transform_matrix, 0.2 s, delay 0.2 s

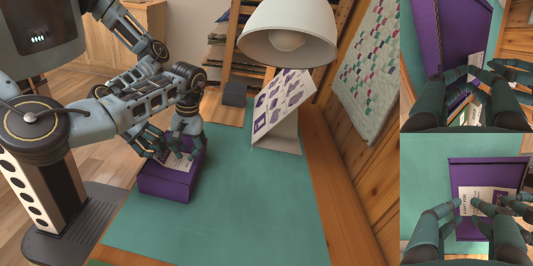R 484 -22 821, 3 0 -100, -100 2 -3, 15, tips 19 -16 131, 19 15 131, -19 15 131, -19 -15 131. L 401 -19 798, 78 -2 -62, 62 4 78, 0, tips 19 8 130, 19 -3 130, -19 -5 130, -19 6 130. Base. Camera 601 -494 1246, -14 79 -59, 97 22 7
right matrix: -0.019 -1.000 0.025 0.484 -1.000 0.019 -0.004 -0.022 0.004 -0.025 -1.000 0.821; gripper: 0.015; thumb: 0.019 -0.016 0.131; index: 0.019 0.015 0.131; middle: -0.019 0.015 0.131; ring: -0.019 -0.015 0.131
left matrix: -0.009 0.625 0.781 0.401 0.999 0.036 -0.018 -0.019 -0.039 0.780 -0.625 0.798; gripper: 0.000; thumb: 0.019 0.008 0.130; index: 0.019 -0.003 0.130; middle: -0.019 -0.005 0.130; ring: -0.019 0.006 0.130
base: 0.000 0.000 0.000

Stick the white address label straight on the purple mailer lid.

right matrix: -0.019 -0.999 0.028 0.479 -1.000 0.018 -0.001 -0.022 0.001 -0.028 -1.000 0.792; ring: -0.019 -0.016 0.131
left matrix: -0.009 0.629 0.777 0.402 0.999 0.032 -0.014 -0.019 -0.033 0.776 -0.629 0.798; thumb: 0.019 -0.002 0.125; index: 0.019 0.012 0.122; middle: -0.019 0.010 0.122; ring: -0.019 -0.013 0.119
